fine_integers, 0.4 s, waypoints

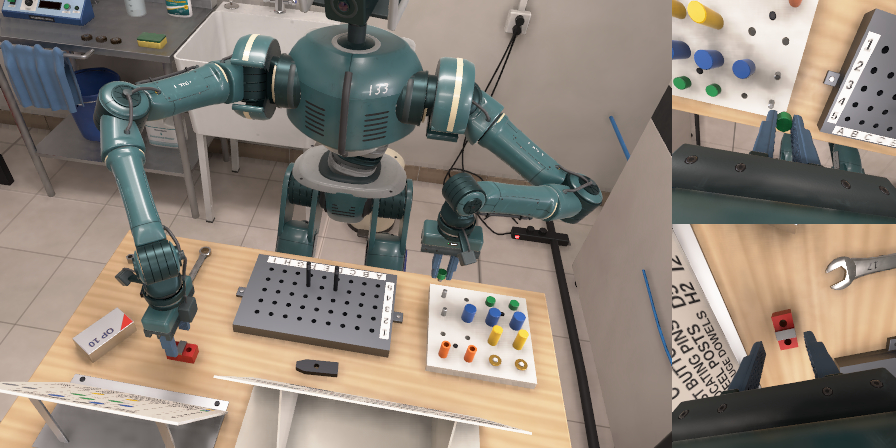R 552 -239 45, 0 0 -100, -100 0 0, 49. L 325 244 90, 0 0 -100, 2 -100 0, 19. Base. Camera 1059 107 874, -72 -9 -68, -16 99 5
55167,-23885,4487,-22214,22215,-82,4949,32457,24430,9007,-31367,-342,46,1855,0,0,0

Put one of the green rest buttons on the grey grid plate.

55177,-23874,4543,-22208,22210,-77,4949,35230,10308,11752,-31419,-349,95,46,-3,-2,0
